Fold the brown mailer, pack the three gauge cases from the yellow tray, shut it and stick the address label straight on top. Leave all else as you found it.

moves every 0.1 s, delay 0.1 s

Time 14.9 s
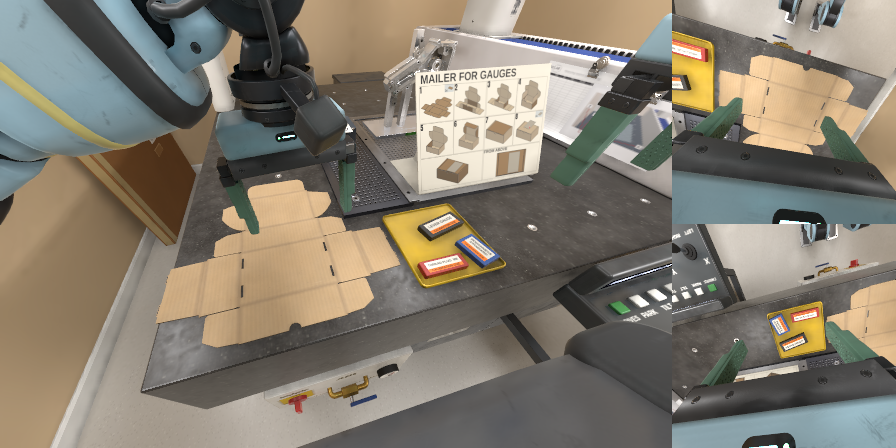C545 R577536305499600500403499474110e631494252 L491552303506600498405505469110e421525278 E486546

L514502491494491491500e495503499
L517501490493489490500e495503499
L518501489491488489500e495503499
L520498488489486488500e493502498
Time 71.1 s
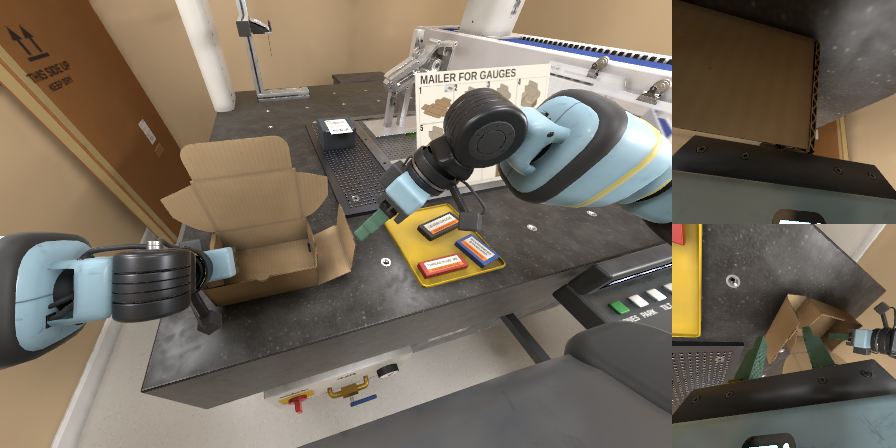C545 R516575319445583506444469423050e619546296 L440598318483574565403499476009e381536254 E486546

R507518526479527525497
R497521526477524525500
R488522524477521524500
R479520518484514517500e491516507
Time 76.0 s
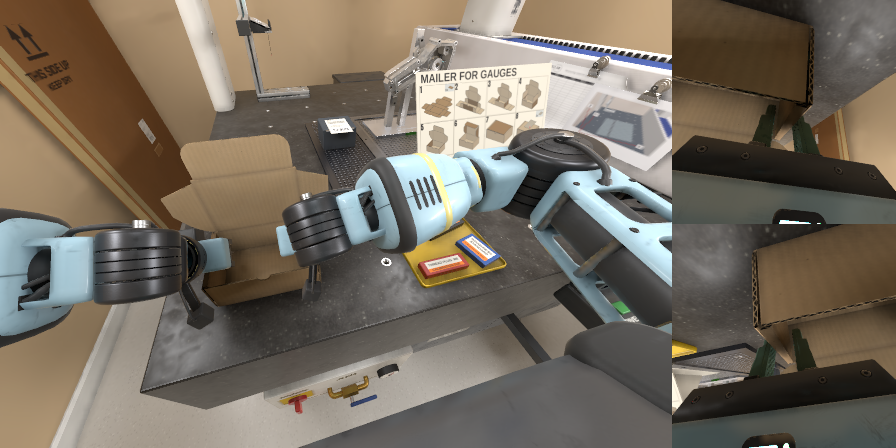C545 R486591326484580558404501472024e570541315 L441591316484579559403497478024e381530253 E486546

R502478486484490491476 L505478486481510501476
R501489490486491492500e498487499 L504488491484509500500
R499497495490493494500e497495500 L504497496488507500500
R498503498495496497500e496500500 L502505499
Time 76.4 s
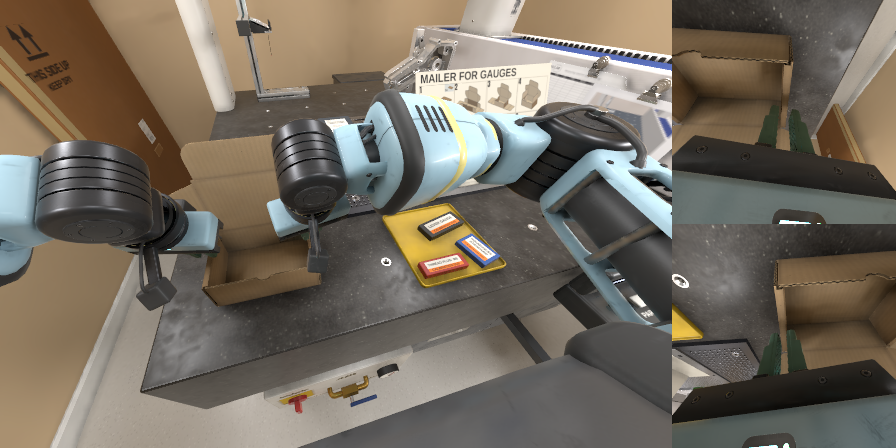C545 R487582321489592537409506458003e570534315 L443582311489592538401491493009e382522251 E486546

R499506499 L501509500498501500500
R500506500 L500512501
R500509500 L499516501
R500507501 L499515502
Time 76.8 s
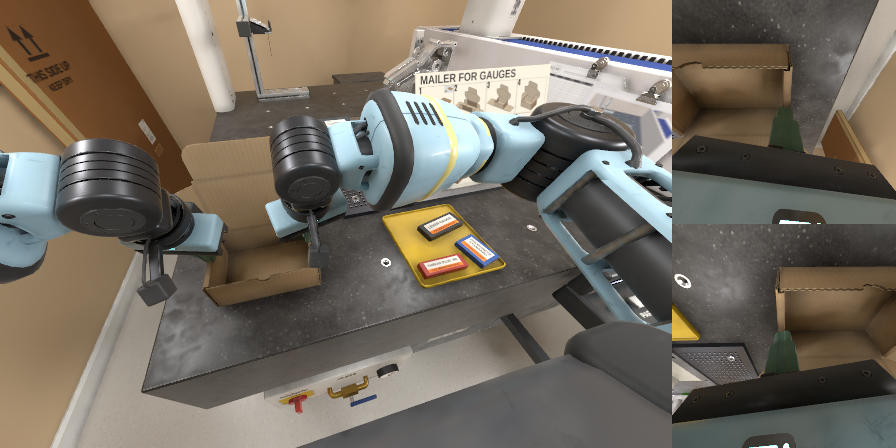C545 R487584321491594532411507454000e569535315 L443585311490594533400491497000e383524253 E486546

R500507502 L499519503
L498520503
hold
hold
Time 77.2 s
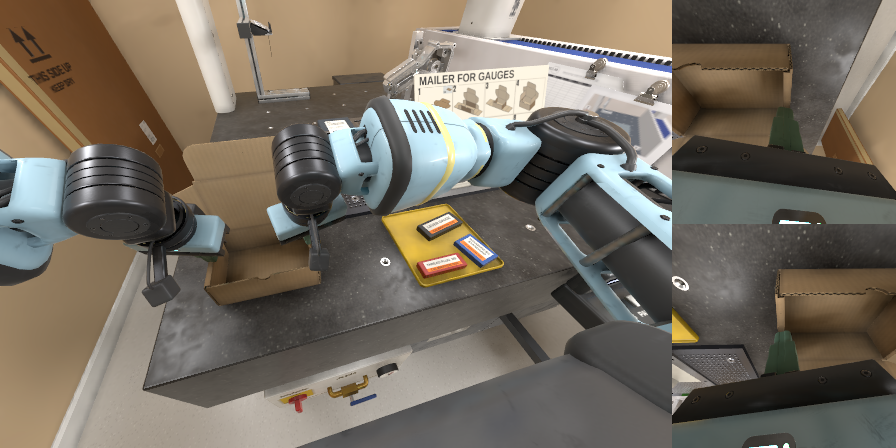C545 R487585321490594533411507454000e569536316 L443586312490593534400491496000e383524254 E486546

R499510503 L498513501
R499513503 L498507500
R500517504 L499505500
R500519505 L500504500
R500520505
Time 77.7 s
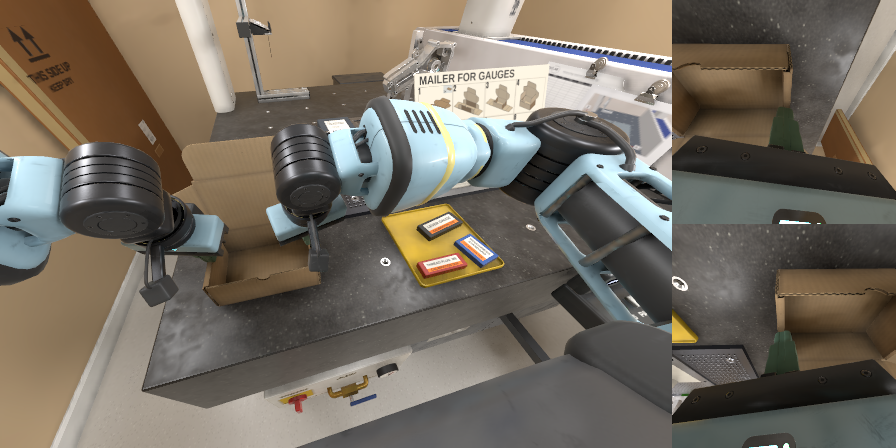C545 R487585321490594533411506454000e569536316 L443585311490594534401491496000e383524254 E486546

hold
hold
R501510503 L499503501
R501501502 L499500500
R503492500 L498492497e500491496
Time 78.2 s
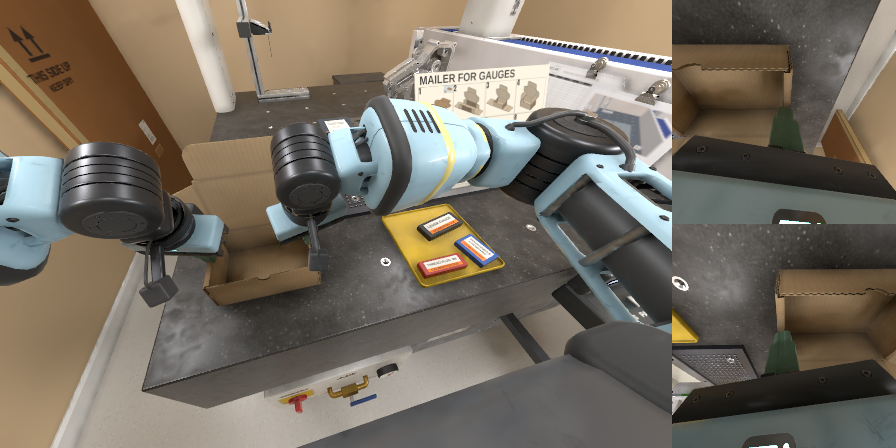C545 R487585321491594532411507454000e569536315 L443585311490594533400491496000e383524253 E486546

R508483497500500500510 L496484494500498498510
R521480491500500501508 L492479491501491487507
R535484490500500500510e533488495 L487480490500483475509
R541489494 L484482489499480469500
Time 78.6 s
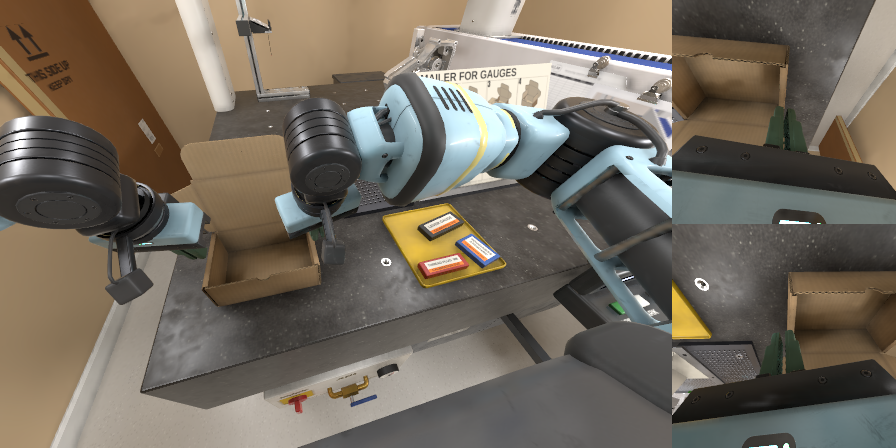C545 R494578318490594532411506454006e573533314 L441578307500594533401504487007e379522248 E486546

R543492500500500500508 L485483490497479467505
R544498509 L485482491495480467500
R543503516499498499506 L485481493493481468504
R541505519498487495500 L486480497490482468500e488511467
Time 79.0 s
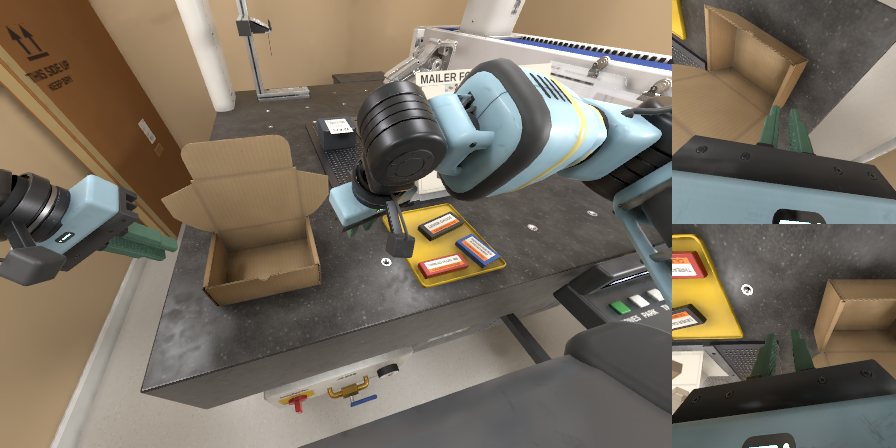C545 R512576320490594533411507454027e592532310 L434570303534588534423547457018e367530228 E486546

R540506520496475490507 L486480502488483468505
R540506521495467488500 L488481509487484469500
R540506521494464488507 L491482514485485469504
R540506521494462489500e524502485 L492482517483487469500
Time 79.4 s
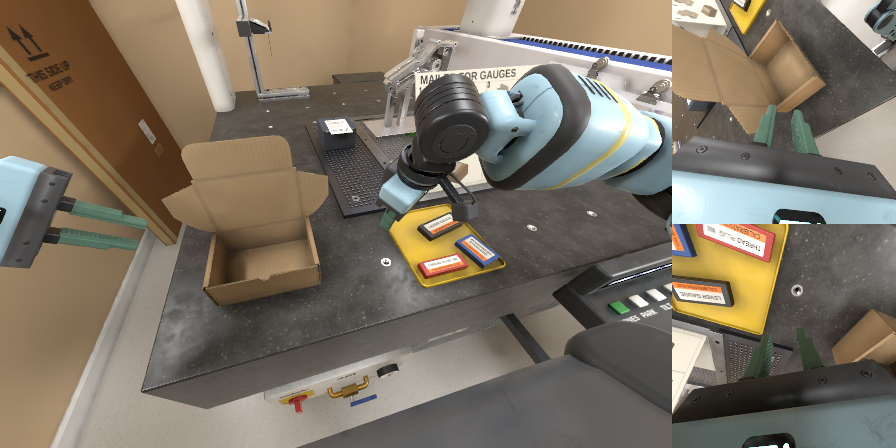C545 R530578329492597524437514423040e608536304 L429562305564570532464564432027e363535217 E486546

R540506521494461490507 L492483518482488468504
R540506521494461492500 L493484519481490469500
R540507520494461493507 L494484519480492469505
R540509519493461494500 L494483518479494469500e505524518
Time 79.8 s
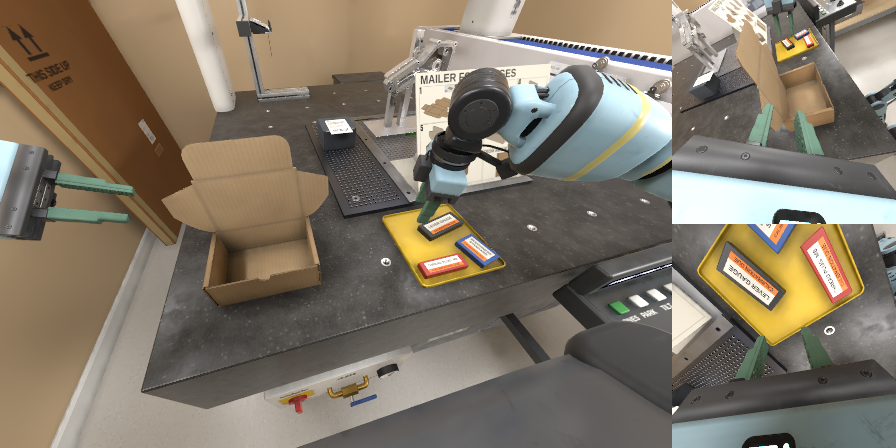C545 R547581339495599511491511401054e617537298 L426555313586543529506549413036e364540220 E486546

R539513518493462495507 L493484517479496470504e507533520
R534520514494468497500 L492485517478499470500e510534521
R528524509496476498500 L494486516480500473500e511530520
R518518505498487499500 L497492510487501483500e508520512
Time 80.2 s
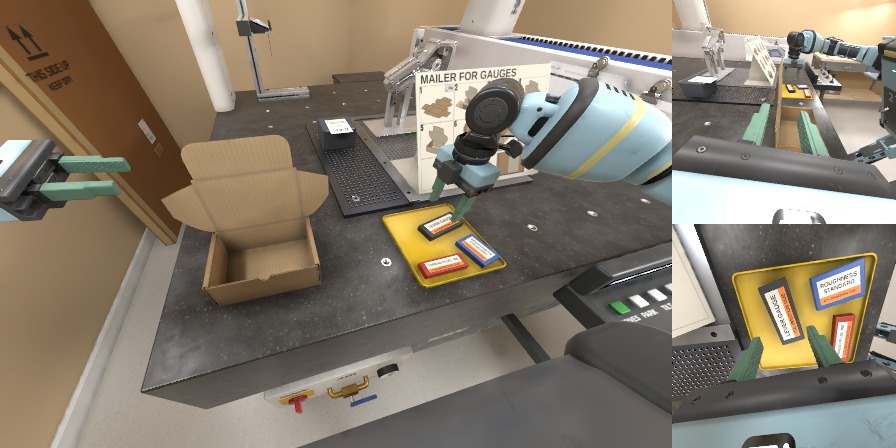C545 R563588346498600500541501409062e621540295 L422547320596510526524511404040e367551229 E486546

R508508502500495499500 L499496504495501493500e505511506
L499498501499500498500
hold
R500501500
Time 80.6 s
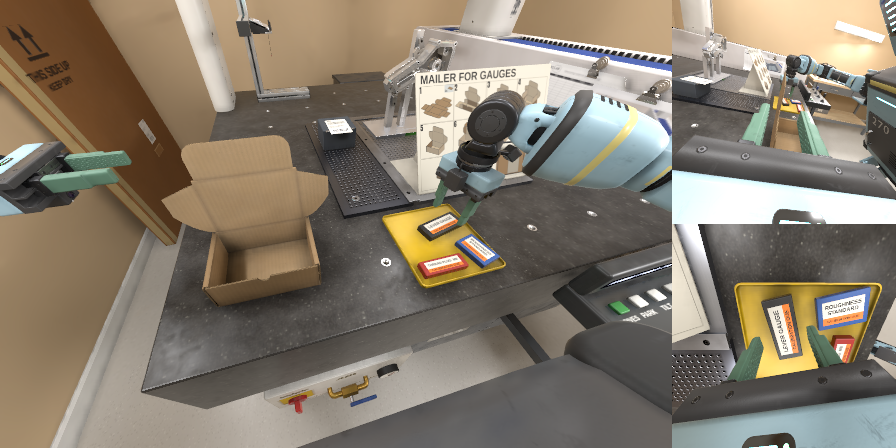C545 R566591347499600499549500413062e623541294 L422546322597502525525500403040e369557233 E486546

hold
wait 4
L501500499
hold
L500500499
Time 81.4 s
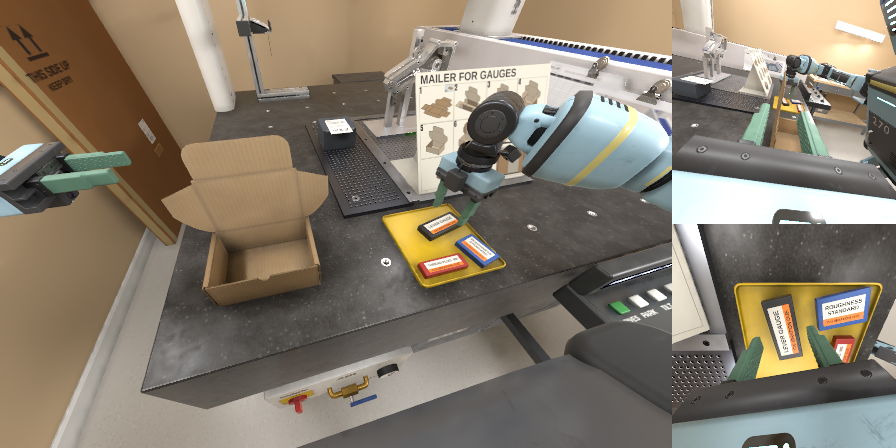C545 R566591347500600499549500413062e623541293 L422546322597502525525500403040e369557232 E486546

hold
hold
R502509501
R504518502
R504522502
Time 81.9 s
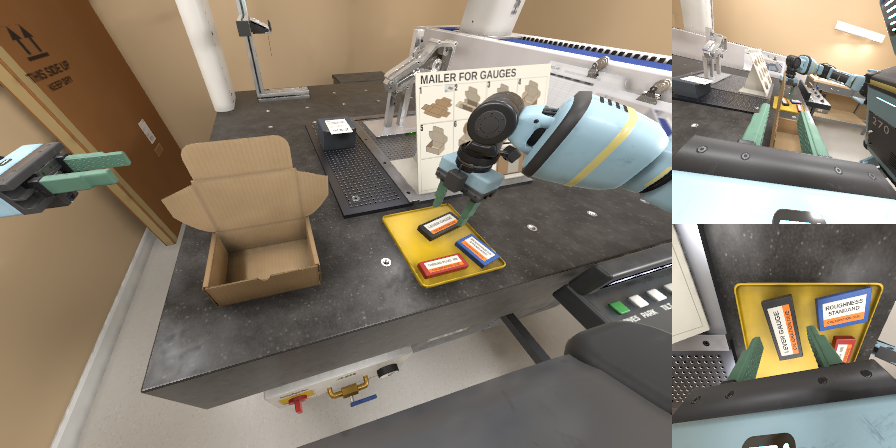C545 R566593347499600499549500413062e623542293 L422546322597502525525500403040e369557232 E486546

R502520501
R500515500
R500508500
R500504500
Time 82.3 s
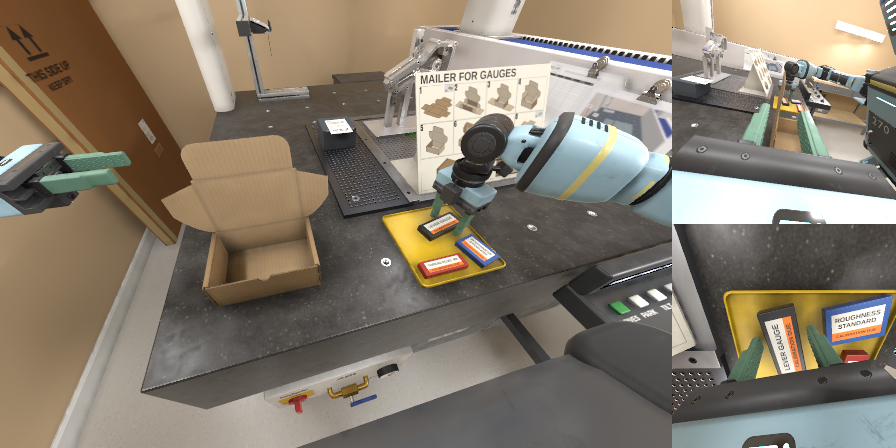C545 R567601347499600499549499413062e623545293 L422546322597502525525500403040e369557232 E486546

R500501500
hold
R500499500500500500460
R500500500500500500460
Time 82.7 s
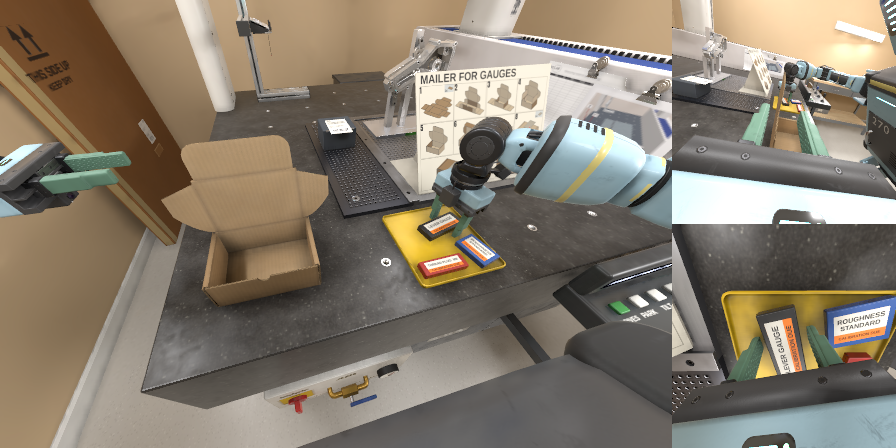C545 R567602347499600499549500413062e623545293 L422546322597502525525500403040e369557232 E486546

R500500500500500500460
R500500500500500500460
R500500500500500500490
R500500500500500500490
R500500500500500500490
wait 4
R500488500499500500500e500493500
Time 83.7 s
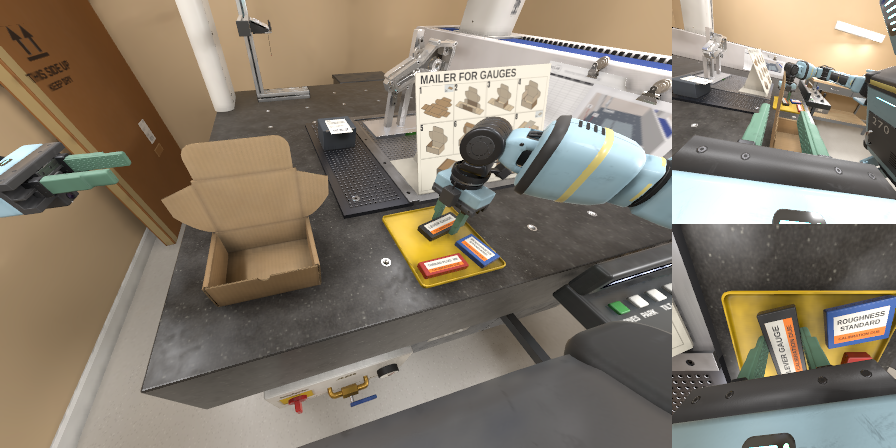C545 R567602347499600499549500413044e623545293 L422546322597502525525500403040e369557232 E486546

R498475500498501501500e499489501
R491460497499509501500e496486504
R482454493499518500500e493485506
R469462486500528499500e489486509
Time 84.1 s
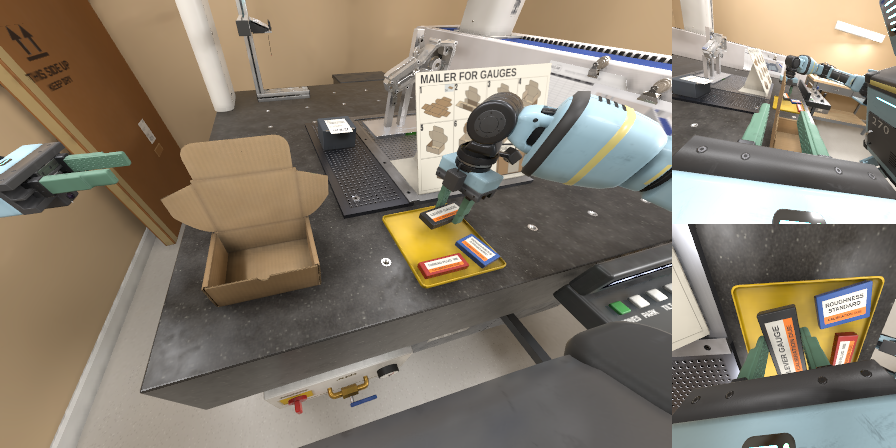C545 R565589346498600498540499408044e622541293 L422546322597502525525500403040e369557232 E486546

R458477480500535499500e482489514
R453488477499538499500e480491515
R452492476499538499500
R451494475500539499500e474486515 Le500501500
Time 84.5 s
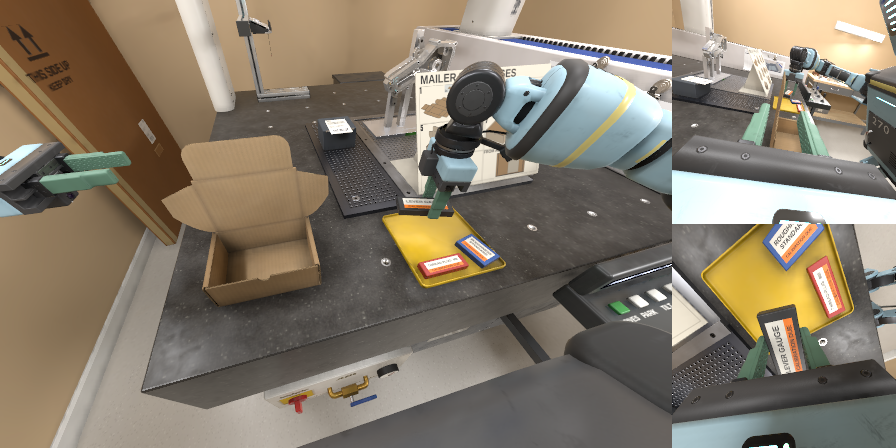C545 R547580338499600498490498401044e616536299 L422546322597502525525500403040e369557232 E486546

R450493475500540500500e471477514
R449492475500541500500e468478514
R449493475500541500500e465483514
R448494475500541500500e459485514
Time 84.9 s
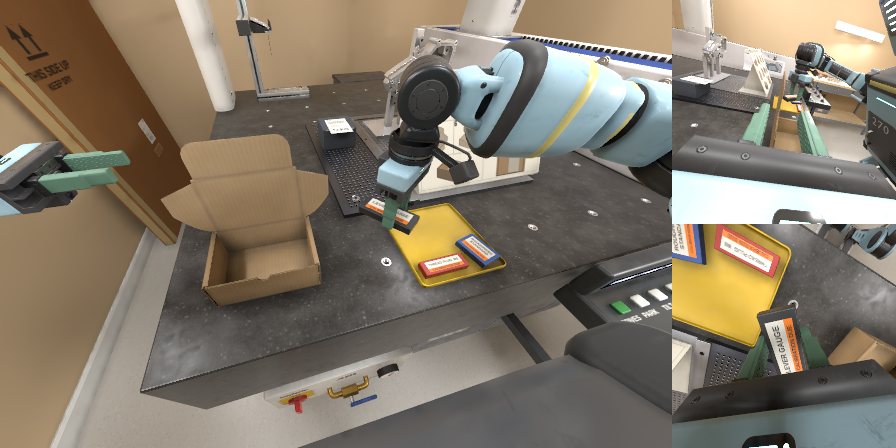C545 R525576326500600499435499424044e603528305 L422545322597502525525500403040e369557232 E486546

R447494477500541500500e454487513
R444496480500536500500e449488511
R442498483500523500500e446490508
R442499486501511500500e444493505
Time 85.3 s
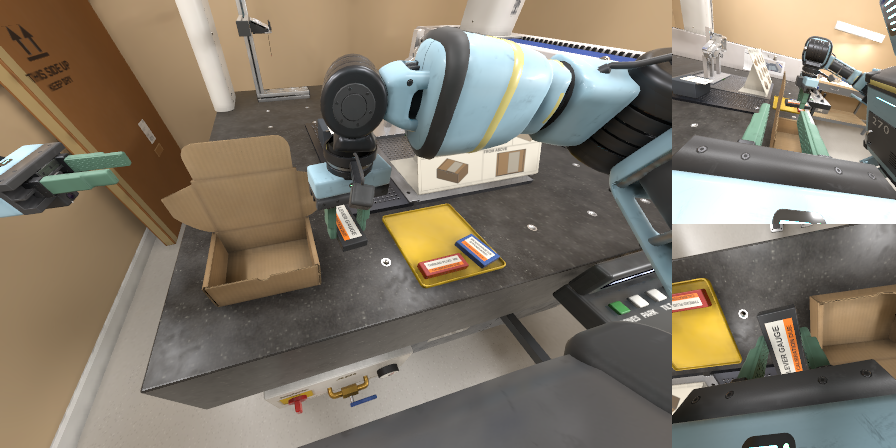C545 R502575316500600499405500469044e583522311 L422546322597502525525500403040e369557232 E486546

R442500489501504501500e444498502
R441501490e444500498
R441502490e441500493
R444505492e444503490
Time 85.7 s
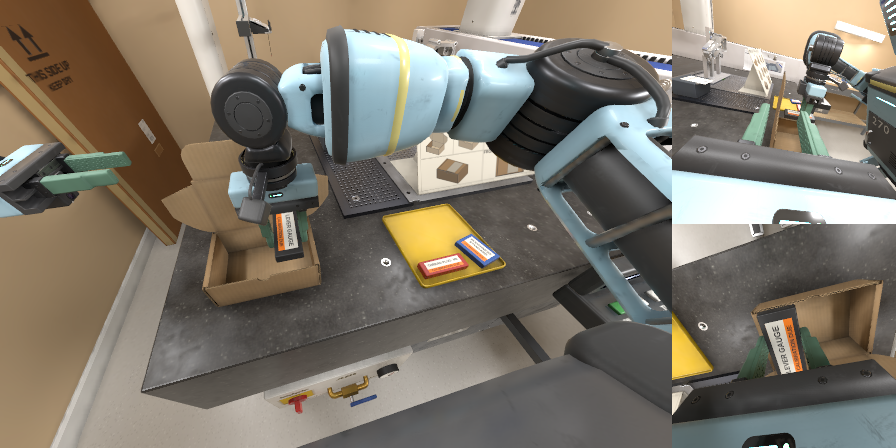C545 R476575311500600499403500475044e557520312 L422546322597502525525500403040e369557232 E486546

R451514498e451511490
R464518503e464513492
R481513503e480507495
R493504502e493502498
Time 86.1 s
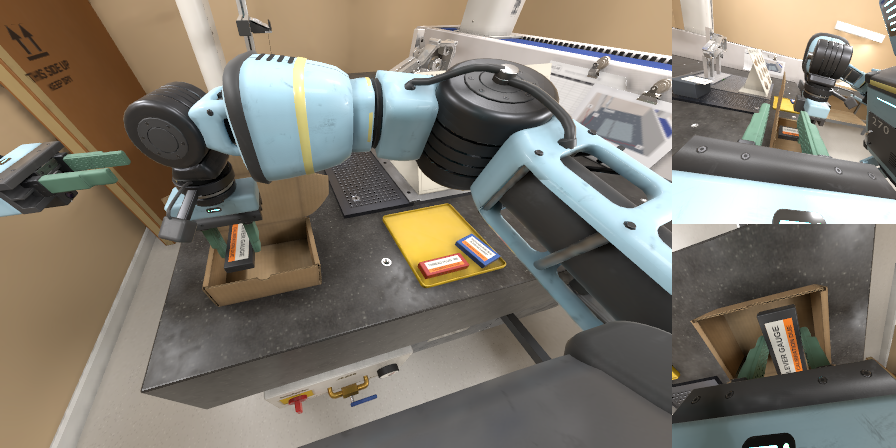C545 R458581309500600499403500475044e537524307 L422546322597502525525500403040e369557232 E486546

hold
hold
R501500501
hold
hold
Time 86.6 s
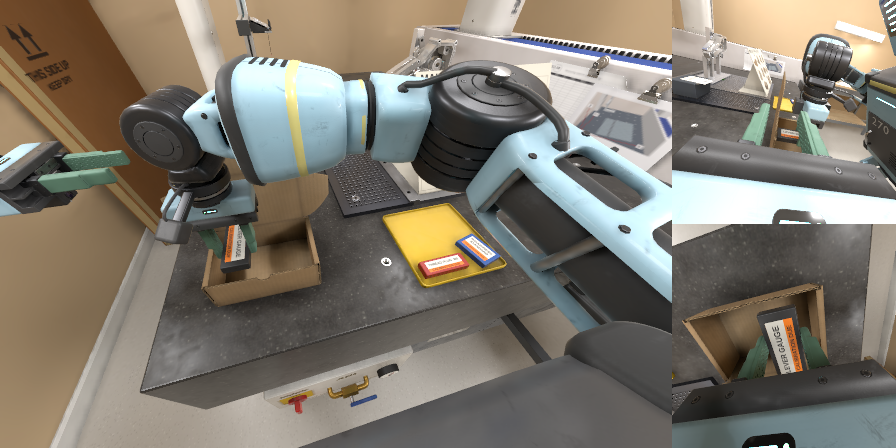C545 R457581309499600499403499475044e535524307 L422545322597502525525500403040e369557232 E486546

hold
R500508501
R501518502
R501526502
R500530501
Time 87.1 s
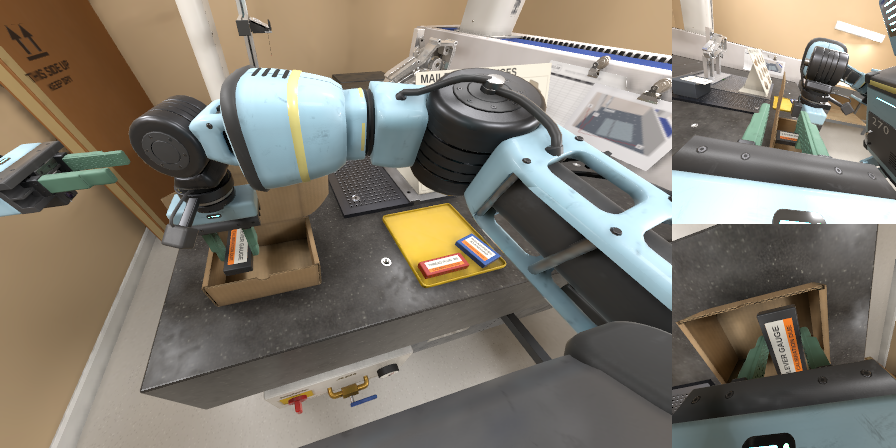C545 R457585310499600499403499474044e535526307 L422545322597502525525500403040e369557232 E486546

R500532500
R500531500
R500522500e497508500
R500513500500500500514
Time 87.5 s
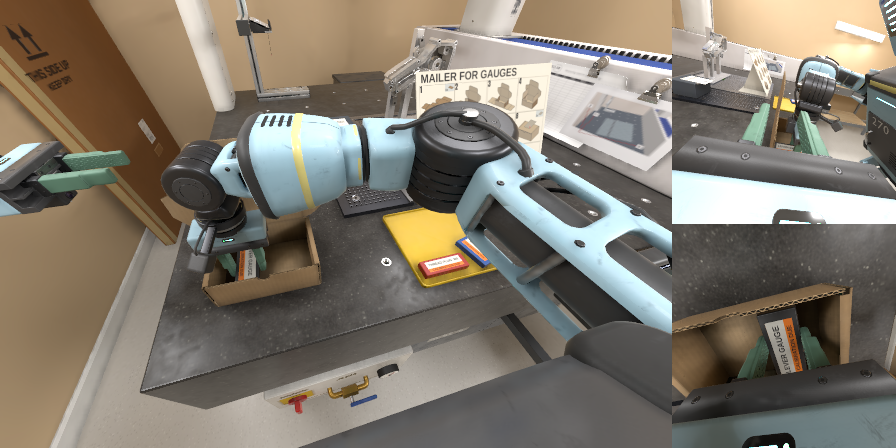C545 R457598310499600499403499474044e535534308 L422545322597502525525500403040e369557232 E486546

R500505500
hold
hold
hold
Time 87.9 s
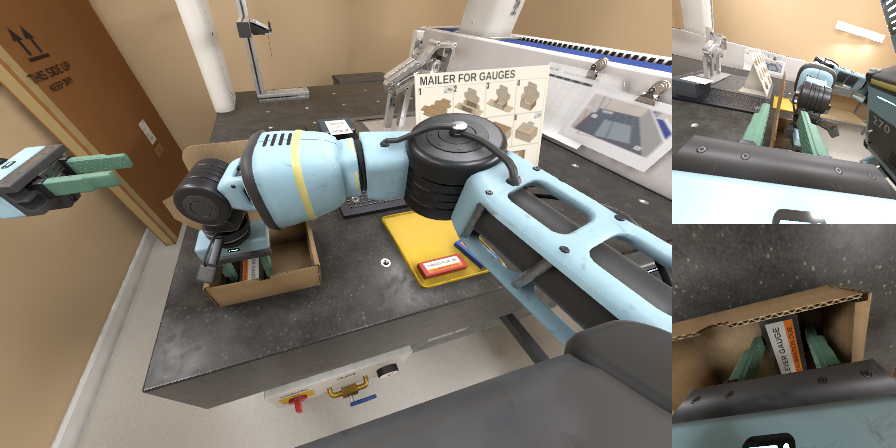C545 R457603310499600499403499474058e534536308 L422547322597502525525500403040e369557232 E486546

hold
R500483500499500500500
R501464500498500501500
R504450501
R512447502e515472500
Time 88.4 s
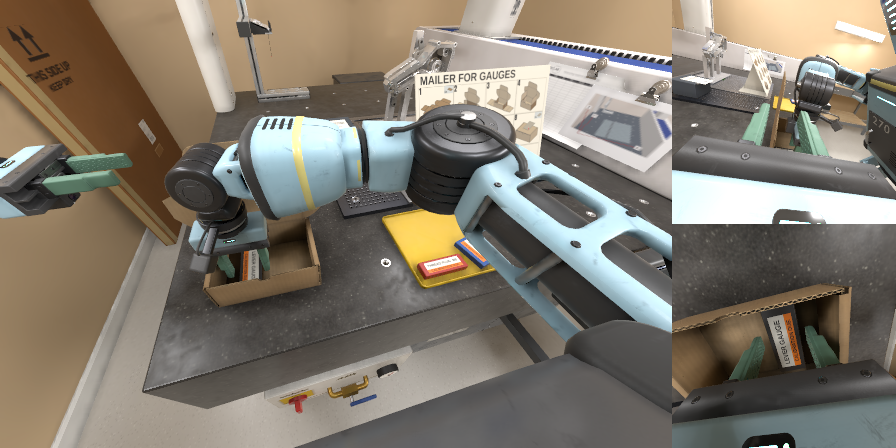C545 R457595310499600498403498475058e535533309 L422547322597502525525500403040e369557232 E486546

R532460504e532474505
R552477507
R562489509
R563495509499500500503
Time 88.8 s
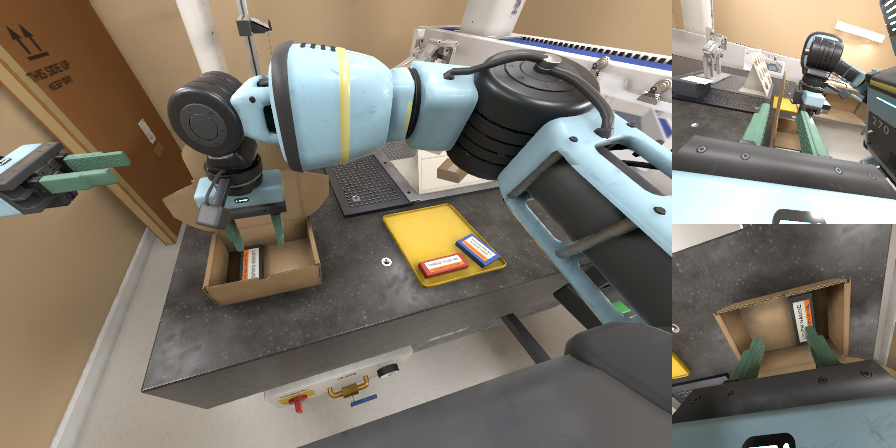C545 R470577312498600498403498474058e549522311 L422546322597502525525500403040e369557232 E486546

R563497508499499499500e561500502
R563497508500498499500e562498496
R564500508500496499500e562502492
R564503507500495499500e561506488
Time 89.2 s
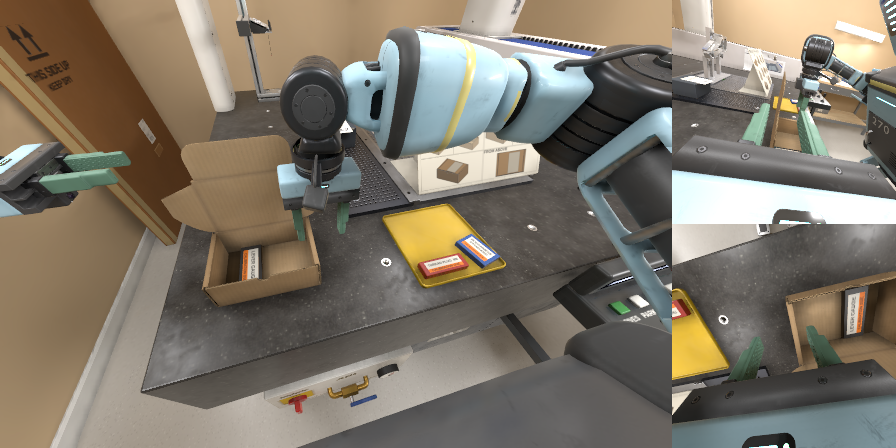C545 R497575316498600498404498473061e576521312 L422546322597502525525500403040e369557232 E486546

R564506505500494499500
R564508505500494499500
R563508505500495500500
R563507504500495500500e553512470
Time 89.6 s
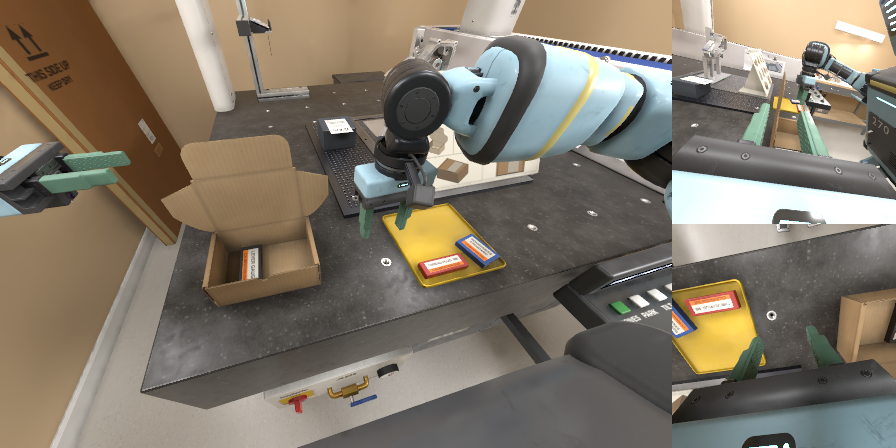C545 R525577319499600499406498465061e602526305 L422546322597502525525500403040e369557232 E486546

R563507504500494499500e548510467
R563507504500494499503e543512465
R563509505500495499500e541514462
R562512505500495499500
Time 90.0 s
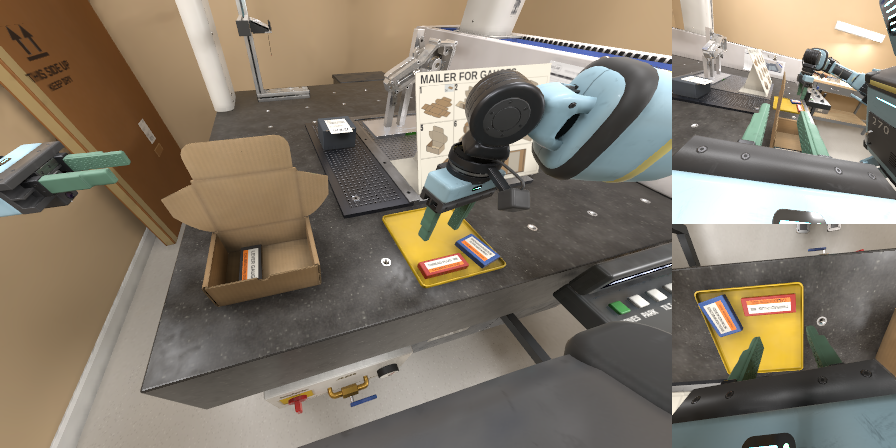C545 R552580322499600499410498457064e624531291 L422546322597502525525500403040e369557232 E486546

R554521506500496499500
R544528507500497499500
R527521505
R511509503500499500500
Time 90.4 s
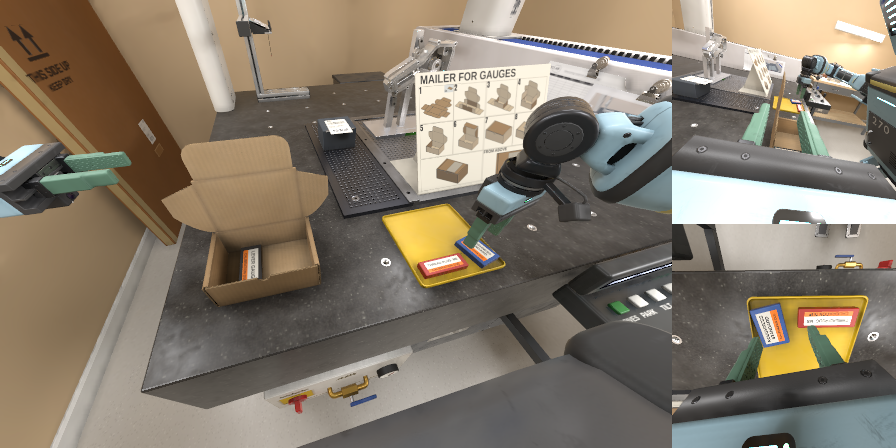C545 R576588325499600499412499452064e637538277 L422546322597502525525500403040e369557232 E486546

R503503501
hold
hold
hold
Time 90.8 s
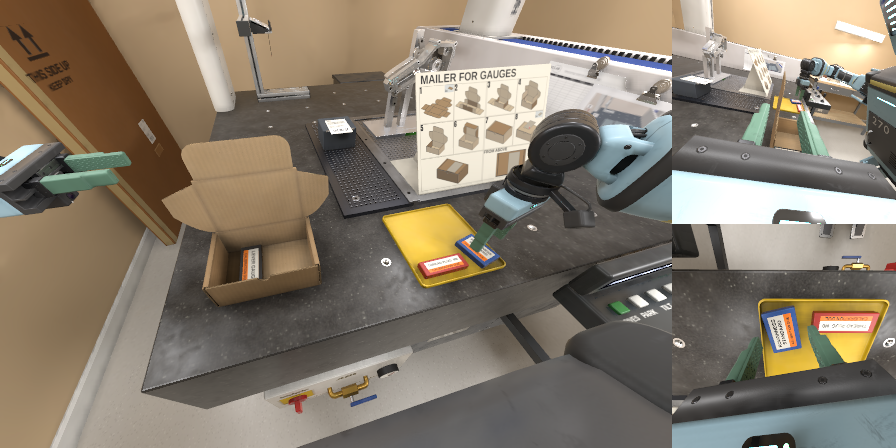C545 R579591326499600499413499451064e638539275 L422546322597502525525500403040e369557232 E486546

R496503507500500500497
R494508513
R494512514
R495513512
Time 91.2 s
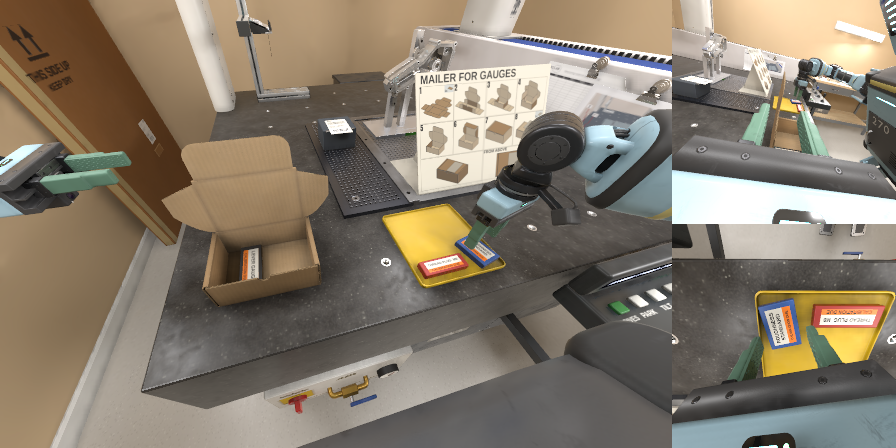C545 R577593329499600499413499451061e636539277 L422546322597502525525500403040e369557232 E486546

R497516508
R499517503
R500514500
R500508500
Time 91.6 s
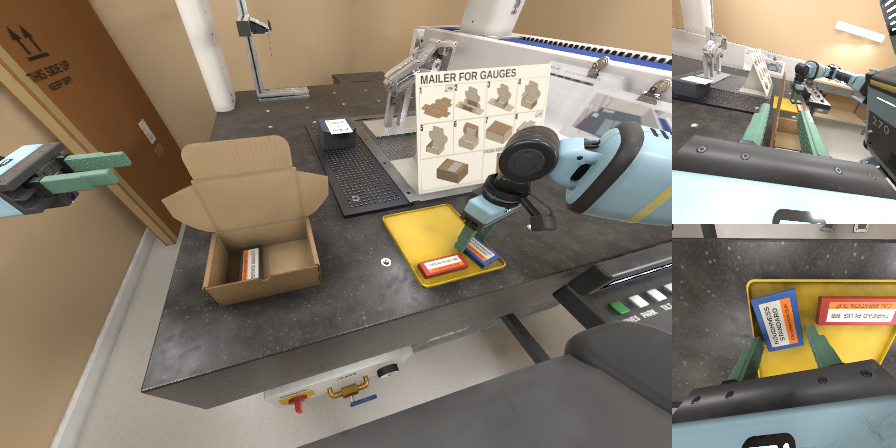C545 R576600332499600499413499451061e634540280 L422546322597502525525500403040e369557232 E486546

R500506500
R500506500500500500460
R500505500499500501460
R499505499499500501460
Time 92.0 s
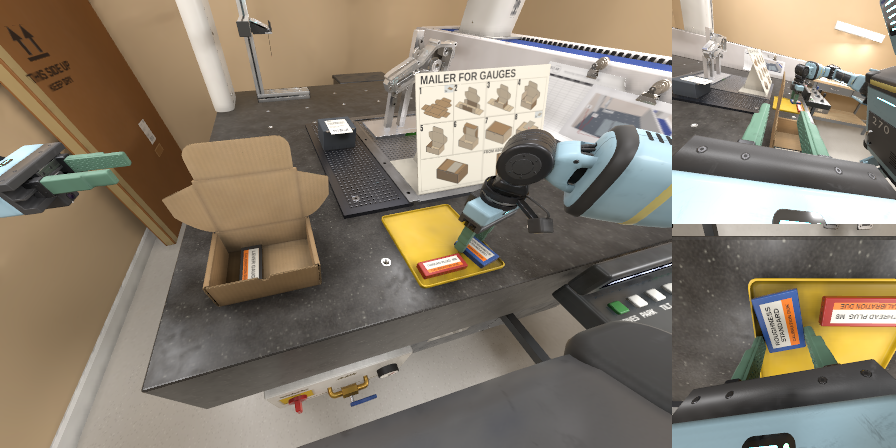C545 R577601332501600500413501451052e634541281 L422546322597502525525500403040e369557232 E486546

R499505499499500501490
R499505499499500502490
R499505499499499502490
hold
